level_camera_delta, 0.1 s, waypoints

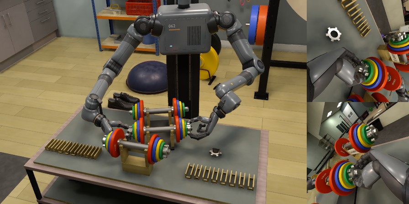R -167 870 1150, 97 24 3, -2 21 -98, 36, tips 11 21 123, 26 70 124, 6 77 125, -13 42 57. L 119 873 1159, -97 16 16, -4 -83 56, 36, tips 20 -21 123, 26 -72 125, 6 -75 125, -13 -42 57. Base. Camera 1727, -3 53 85, 100 6 0

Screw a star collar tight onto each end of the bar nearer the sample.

R501502503525499501485t512537487i498480494m500476491r500501499 L499498499484500500486t499462486i498523493m500522491r500501500 B500500500
